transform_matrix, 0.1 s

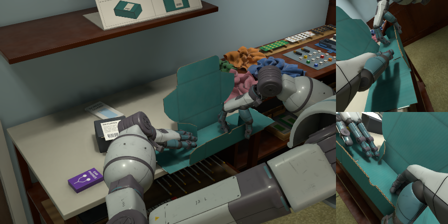R 664 -79 825, -6 -2 -100, 93 36 -7, 67, tips 21 11 153, 29 96 154, 6 100 154. L 692 201 794, 3 -11 -99, -24 96 -12, 36, tips 72 -128 92, 38 -177 119, 5 -191 125. Base. Camera -287 881 1732, 70 -48 -52, -57 -82 -2
right matrix: -0.365 0.929 -0.064 0.664 0.931 0.365 -0.018 -0.079 0.007 -0.066 -0.998 0.825; gripper: 0.067; thumb: 0.021 0.011 0.153; index: 0.029 0.096 0.154; middle: 0.006 0.100 0.154
left matrix: -0.971 -0.236 0.033 0.692 -0.238 0.965 -0.112 0.201 -0.005 -0.116 -0.993 0.794; gripper: 0.036; thumb: 0.072 -0.128 0.092; index: 0.038 -0.177 0.119; middle: 0.005 -0.191 0.125
base: 0.000 0.000 0.000

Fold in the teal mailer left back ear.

right matrix: -0.366 0.926 -0.089 0.663 0.930 0.365 -0.033 -0.080 0.002 -0.095 -0.995 0.816; thumb: 0.021 0.012 0.153; index: 0.029 0.098 0.155; middle: 0.006 0.099 0.155
left matrix: -0.981 -0.195 0.022 0.679 -0.196 0.973 -0.119 0.238 0.002 -0.121 -0.993 0.795; gripper: 0.035; index: 0.038 -0.178 0.119; middle: 0.005 -0.190 0.126
